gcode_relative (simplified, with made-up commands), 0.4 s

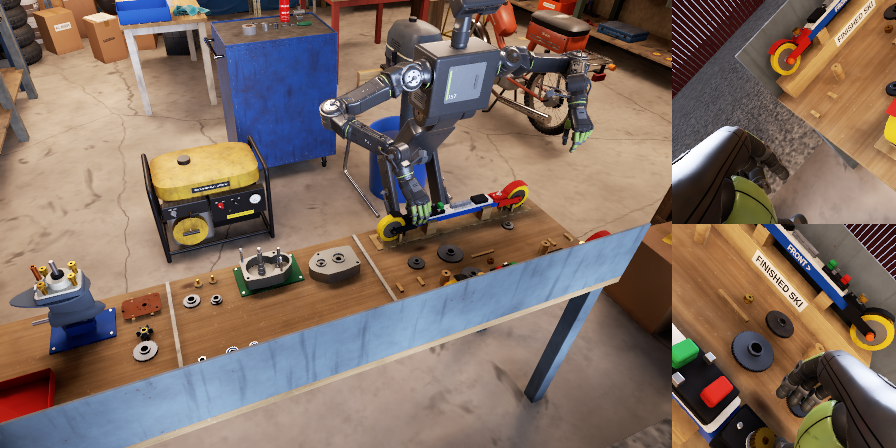R 446 -364 107, 0 0 -100, 97 26 0, 36, tips 6 26 123, 21 77 125, 4 77 125, -13 77 122, -28 79 109. L 402 286 224, 0 -1 -100, -96 27 0, 23, tips 15 -21 125, 15 -73 126, 6 -43 74, -10 -40 66, -21 -39 59. Base. Camera 1495 -1087 1089, -71 29 -64, 37 93 1

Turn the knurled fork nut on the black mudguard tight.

T1 G91 G1 X-1.0 Y13.8 Z0.9 A0.0 B0.0 C0.0 S51.5
T1 M100 (thumb) 6.5 -5.3 0.6
T2 G91 G1 X-0.5 Y0.4 Z0.1 A0.0 B0.0 C0.0 S22.4
M100 (base) 0.1 -0.2 0.0
